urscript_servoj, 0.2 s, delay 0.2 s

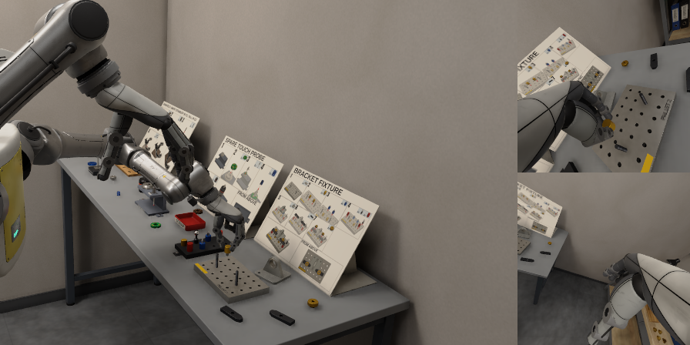R joints 14 110 35 103 -72 96 -153, 399 -396 541, 0 0 -100, 100 0 0, 104, tips 9 -10 133, 25 112 135, 7 113 135, -11 113 131. L joints 53 62 -65 115 42 -60 60, 664 230 102, 1 0 -100, -97 23 -1, 10, tips 16 -37 135, 27 -65 136, 6 -62 135, -11 -46 60. Torso joints 768. Base. Camera 380 -1228 815, 23 92 -31, 97 -22 7
servoj([0.2399, 1.9131, 0.6050, 1.8026, -1.2600, 1.6684, -2.6682]) # right
rq_move(0) # right
set_thumb([0.009, -0.010, 0.133]) # right
set_index([0.025, 0.112, 0.135]) # right
set_middle([0.007, 0.113, 0.135]) # right
set_ring([-0.011, 0.113, 0.131]) # right
servoj([0.9337, 1.0885, -1.1367, 2.0025, 0.7331, -1.0497, 1.0465]) # left
rq_move(229) # left
set_thumb([0.016, -0.037, 0.135]) # left
set_index([0.027, -0.065, 0.136]) # left
set_middle([0.006, -0.062, 0.135]) # left
set_ring([-0.011, -0.046, 0.060]) # left
set_torso([0.768])
set_base([0.000, 0.000, 0.0000])

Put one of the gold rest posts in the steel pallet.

servoj([0.2410, 1.9127, 0.6061, 1.8035, -1.2594, 1.6694, -2.6667]) # right
servoj([0.9520, 0.9325, -1.1901, 1.9441, 0.6474, -1.0790, 1.0907]) # left
rq_move(255) # left
set_thumb([0.018, -0.054, 0.129]) # left
set_index([0.024, -0.053, 0.132]) # left
set_middle([0.006, -0.058, 0.133]) # left
set_base([0.000, 0.000, -0.0001])
